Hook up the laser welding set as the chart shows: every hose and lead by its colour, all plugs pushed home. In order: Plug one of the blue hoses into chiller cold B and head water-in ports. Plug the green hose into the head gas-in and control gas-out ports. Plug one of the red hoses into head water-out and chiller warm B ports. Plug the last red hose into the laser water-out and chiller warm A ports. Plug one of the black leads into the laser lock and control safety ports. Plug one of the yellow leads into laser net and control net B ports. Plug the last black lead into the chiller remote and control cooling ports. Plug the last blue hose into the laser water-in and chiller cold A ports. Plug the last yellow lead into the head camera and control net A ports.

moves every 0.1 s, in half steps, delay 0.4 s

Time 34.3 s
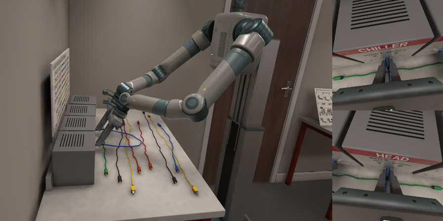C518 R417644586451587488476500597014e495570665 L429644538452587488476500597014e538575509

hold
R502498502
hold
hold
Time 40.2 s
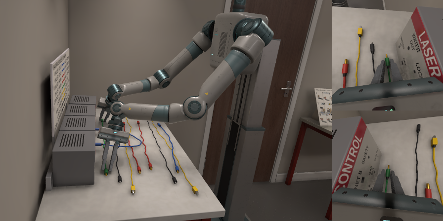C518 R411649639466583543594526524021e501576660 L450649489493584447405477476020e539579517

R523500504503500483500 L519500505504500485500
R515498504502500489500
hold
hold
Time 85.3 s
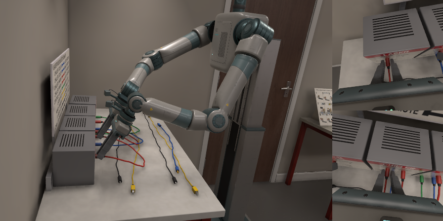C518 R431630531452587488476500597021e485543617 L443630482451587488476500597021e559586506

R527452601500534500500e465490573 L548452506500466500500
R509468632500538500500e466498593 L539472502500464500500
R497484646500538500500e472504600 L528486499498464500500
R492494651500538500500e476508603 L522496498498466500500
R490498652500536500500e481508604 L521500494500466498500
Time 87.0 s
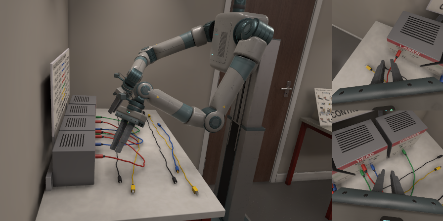C518 R431621607455587522544500590021e476541675 L460622481470587460420500560021e559592524

R492516647500534500500e527496581 L511498492500468500500
R492516647502534500500e529494576 L509498492500468500500
R494518647500536500500e528492572 L511500492500466498500
R493516645500534500500 L511500492500466500500
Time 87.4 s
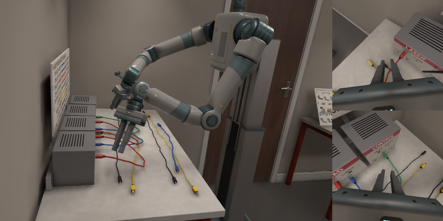C518 R430623631460587530561500579021e480540691 L462622480478587455410500544021e555591528

R493516645500534500500 L511500494500466500500
R493516645500534500500 L511498492500466500500
R493516645502536500500e529490554 L511500492500466500500
R493518643502536502500e526488546 L509500494500466500500
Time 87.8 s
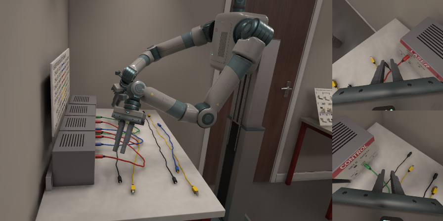C518 R428626655467587537575500566021e485539704 L463622479487587452404500527021e551589531

R493522633500536502500 L509516494500466500500
R495528618500538502500 L509534494500464500500
R500532585500536500500 L509558494500466500500
R502536550500532500500 L508576497500470500500
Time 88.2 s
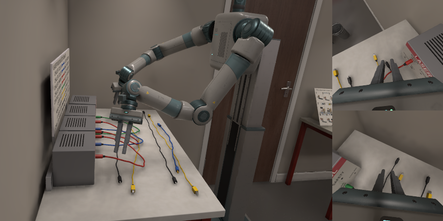C518 R426629678475587543587500550021e490537714 L465622478496587450400500508021e546586534

R504534522500526500500 L506580497500474500500
R505530507502522500500 L504570499500480500500
R504518501 L504548499
L504524501500494502500
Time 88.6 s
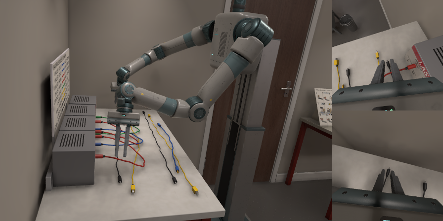C518 R425634697485587547595500531021e492539716 L466628477506587451401500488021e542584535

R504500499500502502500
hold
L504500499500500500500
hold
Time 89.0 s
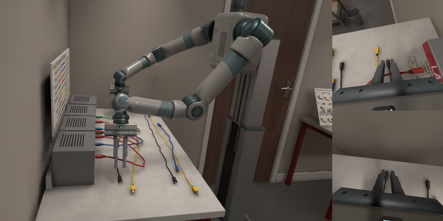C518 R425639698491587549598499520021e491542713 L466639477512587451403501478021e540583536

hold
hold
hold
hold
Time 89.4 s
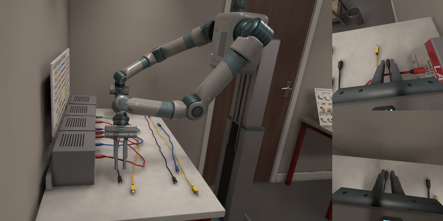C518 R426639698490587549598500519021e492542713 L466639477512587451403500477021e540583536

hold
R502496498 L502498498
R501496496 L503500495
hold
L503500495
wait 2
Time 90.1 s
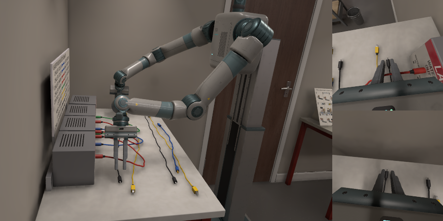C518 R426639698490587549598500519021e492542713 L466640477512587451403500477021e540583536

R502498498
hold
R502508498 L502510498500498500500
R502522498500502500500 L504524497
R502536498 L503536495500496500500
R502542498 L503540495500496502500
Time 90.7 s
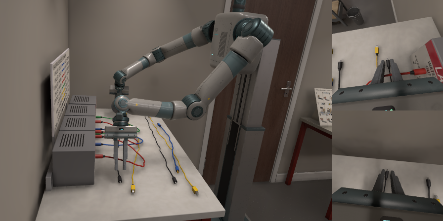C518 R425640698490587549598500519021e491542713 L466640476512587451403500477021e540583536

R502540498e493520471 L501540496
R502536500 L502538498
R502526500 L504528499
L504516499
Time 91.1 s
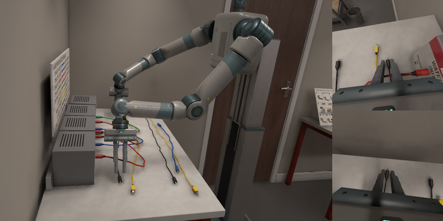C518 R425645698491587549598500518021e491545710 L466645476513586451403500475021e539582535

L504508499
hold
hold
hold
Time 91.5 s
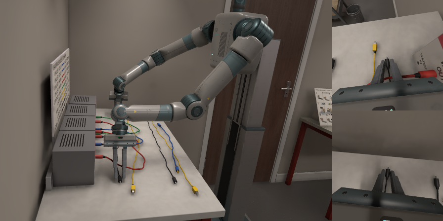C518 R425650698491587549598500518021e491547707 L466650476512587452403500474021e539582535

R504498499500500500479 L502500500500500498479
hold
hold
hold
hold
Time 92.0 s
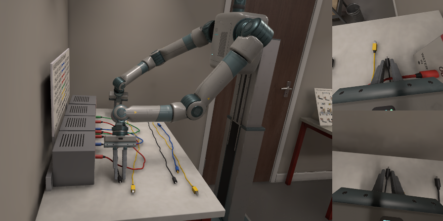C518 R425650698491587549598500519020e491547707 L466650476512587452403499474021e539582534

hold
R503464495500496500500 L497496519
R503432491500490500500 L492488538
R502400489500484500500 L490456550500506500500
R504390487500482500500e500444549 L494422552500512500500
R504396485500480500500e499446543 L499390541498520500500
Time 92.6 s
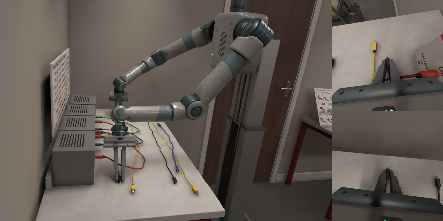C518 R425650698491587549598500519014e491546708 L466650476513587452403500474014e538582535

R503408481500478500500e497452533 L500370526498528500500e519514515
R499424470500472498500 L499376516500536500500e520514501
R491436459500466500500 L496392511500542500500e520512489
R487450447502458500500 L493422507500546498500
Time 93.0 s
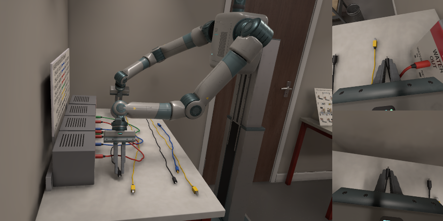C518 R425635696486587548596501527014e492538717 L465643483511587452402500478014e540583540

R484458442502454500500 L489446506500548498500
R484468438500452500500 L489462506500550500500
R482472436500450500500 L489472506500550500500
R482474436500450500500 L487476506500550500500
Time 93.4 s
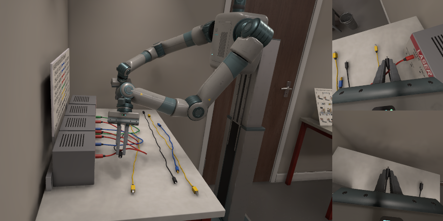C518 R425624691478587545591500543014e492532720 L464624487501587450400500498014e544586540

R483476434500450500500 L487480506500548500500
R483482434500450500500 L483484509500548500500
R483486434500450500500e491488495 L482488511500548502500
R483492434498450500500e489486494 L480494513500550502500
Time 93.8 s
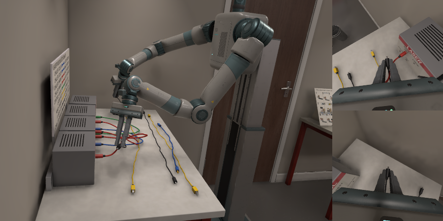C518 R421619682467587538576500565014e491530720 L462618488487587451403500526014e549589536

R483496432498450500500e489488492 L478500516500550502500
R485502434498450500500e490496489 L477504518500550500500
R483504434500450500500 L473506523500548500500
R483508434500450500500 L473508523500548500500
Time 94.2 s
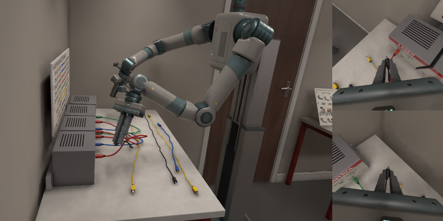C518 R418616671458587528555500584014e490528720 L459616489475587457414500551014e554590532

R483510434500450500500 L474510525502548500500
R485510434500450502500 L473512523502548500500
R485514435498450502500 L473516523502550502500
R484526442498450500500 L473528519500548502500
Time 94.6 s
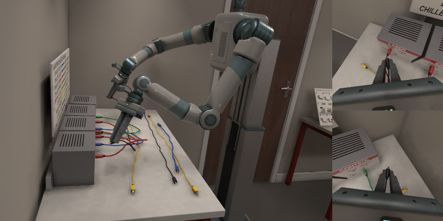C518 R415617661452587515529500596014e489527719 L454617493464586465431501572014e557591527

R482542452500452500500 L472542515500546502500
R482552466500460500500 L475554508500538500500
R483554481500468502500e490516475 L480556501502530500500
R490540489 L488540498502520502500
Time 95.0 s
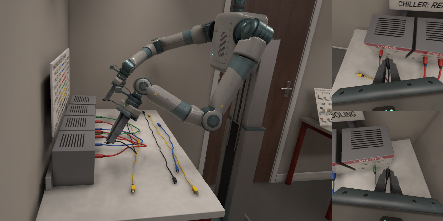C518 R412619650450587501501500600014e487528717 L449619496456587476453501588014e559591521

hold
L502506500500504502500
hold
hold
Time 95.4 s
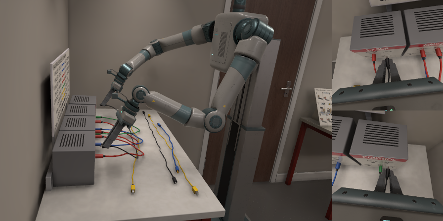C518 R409628645451587490480500598014e486531714 L445628498453587486473501596014e560590516

R502498500
hold
hold
L500498500
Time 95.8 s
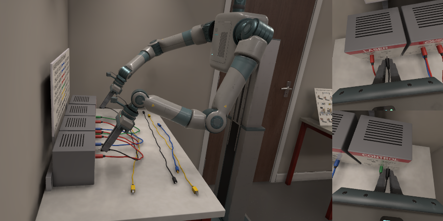C518 R408629645451586489477500597014e486531713 L445629498451586488476500597014e560590515

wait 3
R493498497 L493498497
R485498496 L485498494
R481498495 L481498493
R481498495 L481498495
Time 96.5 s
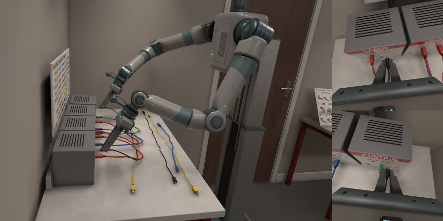C518 R408629645451586489477500597014e486531713 L445630498451586488475500597014e560590515

R485498494 L485498494
R487496494 L487498496
R483496495500500500500 L485496494
R481496495 L481496493
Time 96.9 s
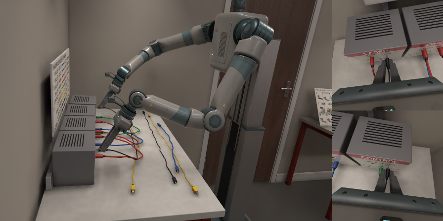C518 R406630644451586489477500597014e485531711 L442630497451587488475500597014e557589515

R479496493 L479496493
R477496494 L479496493
L481496493
hold
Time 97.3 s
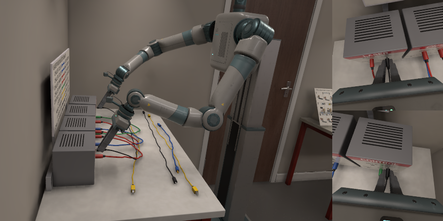C518 R405630644452587489477500597014e484531710 L440630497452587488475500597014e555588515

hold
R498496498 L497498496
R504496501 L504498499
R506496501 L506498499
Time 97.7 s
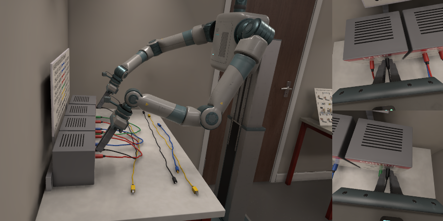C518 R403630643453587489477500597014e483531708 L439630497453587488475500597014e553587515

hold
hold
hold
hold
hold
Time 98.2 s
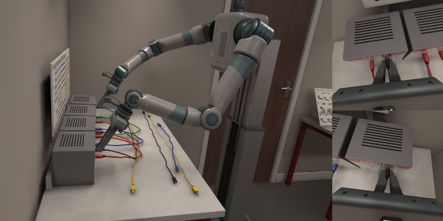C518 R403630644452587489477500597014e484531710 L439630497452587488475500597014e555588515

R504496499500500500510 L504498497500500500510
R504496499500500500507 L504498497500500500507
hold
hold
L500498500
